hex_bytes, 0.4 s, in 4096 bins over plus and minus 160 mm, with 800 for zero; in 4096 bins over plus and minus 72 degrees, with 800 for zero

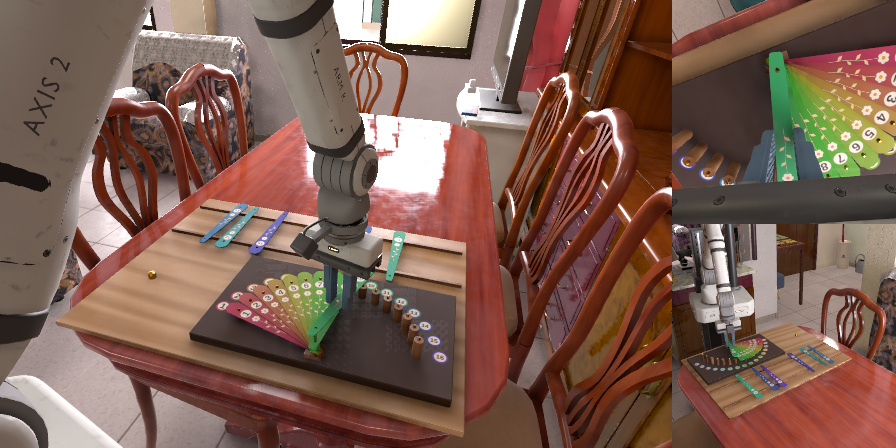R 19 425 491, 0 100 0, -86 0 51, 19. Base. Camera 513, 2 51 86, 100 -3 0

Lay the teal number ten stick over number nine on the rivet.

8088008F7800800800E00800800800
